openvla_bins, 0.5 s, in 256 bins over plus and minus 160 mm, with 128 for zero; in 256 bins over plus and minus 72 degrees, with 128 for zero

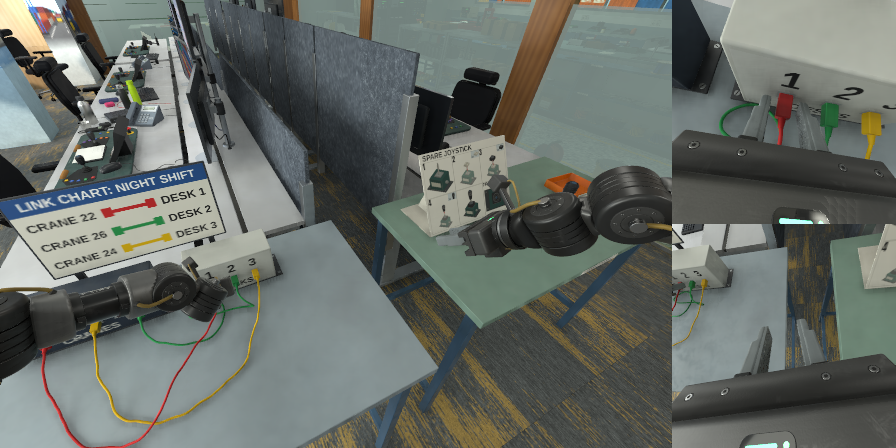R 243 27 614, -43 13 89, 81 -37 45, 33. L -345 179 805, -31 9 94, 91 -27 33, 33. Base. Camera 1573, 0 -77 -64

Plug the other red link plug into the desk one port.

128 128 128 128 128 128 76 140 121 78 126 135 132 76 128 128 128
